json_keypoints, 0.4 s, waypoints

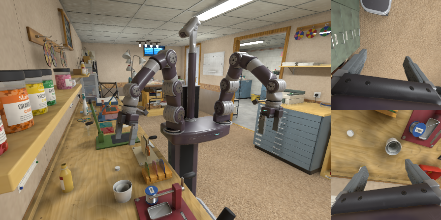R 211 -508 253, 12 -23 -96, 89 45 1, 94. L 394 188 255, 0 0 -100, 0 100 0, 94. Camera 924 -599 572, -89 37 -25, 38 92 -1
{"right": {"points": [196.7, -479.7, 369.1, 160.5, -533.0, 252.9, 262.4, -482.1, 253.7]}, "left": {"points": [394.5, 188.0, 375.4, 394.3, 245.0, 255.4, 394.2, 131.0, 255.4]}}

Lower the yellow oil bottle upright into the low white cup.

{"right": {"points": [129.9, -602.8, 342.9, 80.9, -658.6, 232.7, 193.0, -638.0, 231.4]}, "left": {"points": [394.3, 187.4, 375.4, 394.1, 244.4, 255.4, 394.1, 130.4, 255.4]}}
